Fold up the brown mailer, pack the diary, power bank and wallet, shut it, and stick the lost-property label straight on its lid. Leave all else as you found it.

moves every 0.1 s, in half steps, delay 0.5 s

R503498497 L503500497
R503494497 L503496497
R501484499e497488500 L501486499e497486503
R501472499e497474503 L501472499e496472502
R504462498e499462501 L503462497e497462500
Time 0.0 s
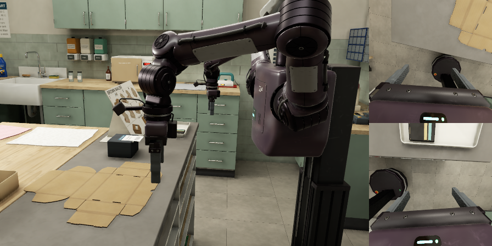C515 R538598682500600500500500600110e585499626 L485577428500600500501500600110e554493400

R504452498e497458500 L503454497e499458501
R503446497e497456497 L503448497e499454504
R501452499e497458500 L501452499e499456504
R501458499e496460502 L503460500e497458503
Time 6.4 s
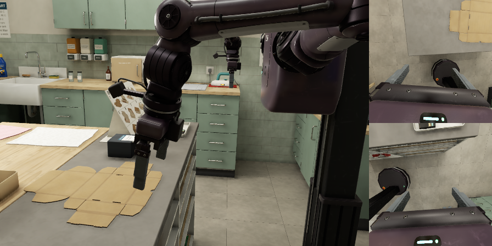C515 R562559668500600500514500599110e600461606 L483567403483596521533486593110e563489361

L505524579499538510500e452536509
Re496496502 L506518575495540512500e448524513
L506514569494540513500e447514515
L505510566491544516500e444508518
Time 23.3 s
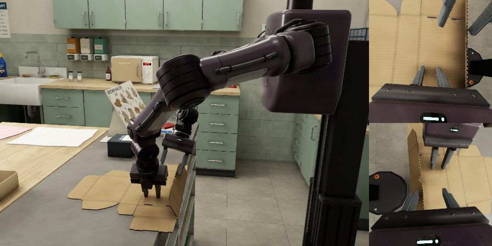C515 R486615513475587457403479513060e538524601 L475626494505590543599501487030e500521409

hold
R491522508504502504500
R502524510507502501500
R518524513511504496494
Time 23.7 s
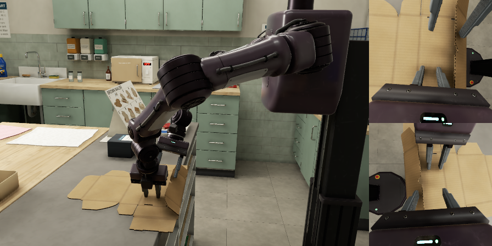C515 R484618513477587456403480513061e537525600 L475626494505590543599501487030e500521409

R536516508514502491500
R550504501515502489480
R556500494513502488500
R562504491512500487460e487496488
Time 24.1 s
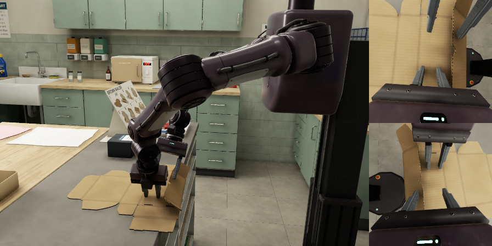C515 R484619513478587457403482513060e536525599 L475626494505590543599501487030e500521409

R553510491509500484500
R542512492506500484463
R525510496506500490500
R508506499508500497500
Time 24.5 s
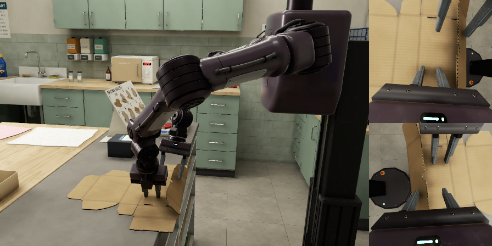C515 R492620514484592465402489514059e535525598 L475626494505590543599501487030e500521409

hold
R504504501503502497500
hold
hold
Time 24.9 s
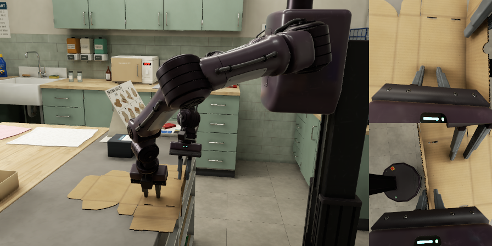C515 R502622513495596471401499514004e532525595 L475626494505590543599501487030e500520409

L505478483503496497506
L501436472511492494511
L494408468525488490500
L492410461534484482517e542476420
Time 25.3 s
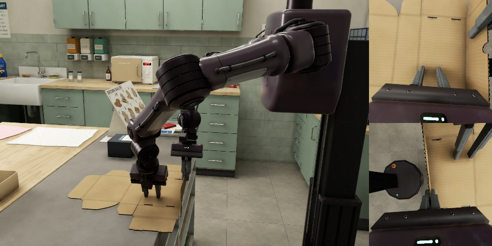C515 R502622512495596473401499513003e531525594 L475626494505590543599501486030e500520409

R506506500503502503500 L486416453541482478500e548484425
R504510501503500505500 L480420445542484476506
R504516501502500510500 L476424439541484475500
R501520501504500514500 L475428438541486472505
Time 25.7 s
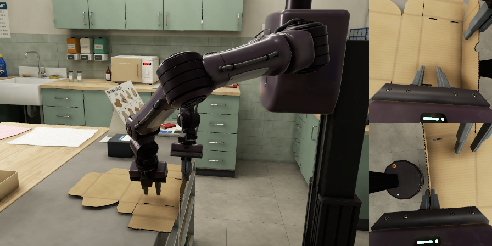C515 R502622513496596473401500513002e531525594 L475617490507587549599498490034e505516397

R500522503505500515500 L475428438542488471500
R497524503504500517500 L473428436542488471506
R496524504504500517500 L468430437539490471500
R495522503504500517500 L458438444541494469506
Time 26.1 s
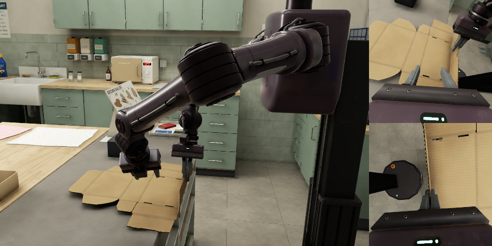C515 R503623512492596474401496514002e532526595 L471599479512567573599483500053e516514382

R493518505504500514500 L442474481541496469500
R490512505502500513500 L437510517536496471500
R490508505502502510500 L462516522523498480500
R493506505 L489506509
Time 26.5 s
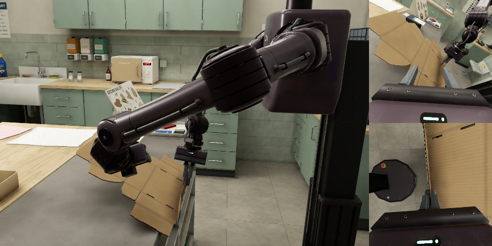C515 R502628512479595476403481514002e535529596 L464581463516534593591459500064e523516376

L503498503
hold
hold
L500500503
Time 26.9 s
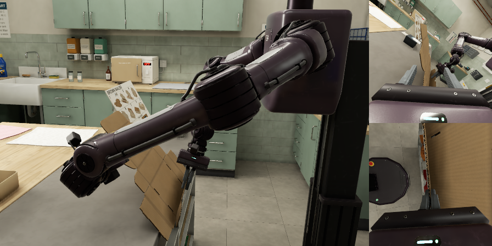C515 R501630512471593478405473513002e536531596 L453580461518508598582444490070e516527387

hold
L503498505501500501497
L517488526500500503500
L529478549499500504500
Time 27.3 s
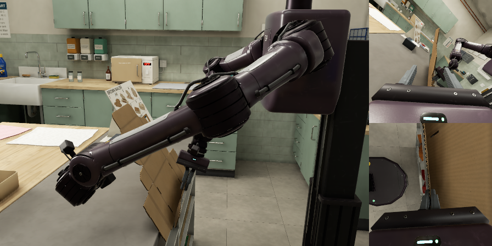C515 R501630512469593478405472513002e536531596 L453580461517506598582443489070e516528387

L528482562498502506500
L522492565498502506495
L518500570499500504500
L516504570500500503500
